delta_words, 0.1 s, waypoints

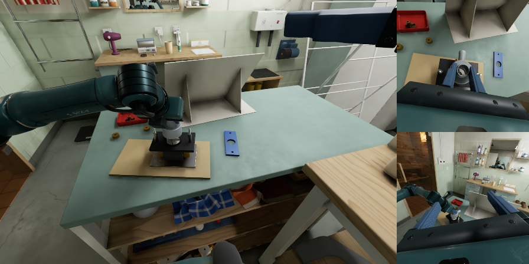R 137 -1 229, -68 7 73, 67 -32 66, 110. L -82 273 402, 10 76 65, 99 -2 -13, 29. Base. Camera 436, 0 62 78, 100 0 0

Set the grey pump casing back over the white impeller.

L down 4 near 2 tipaway 0 close 28 B500500500
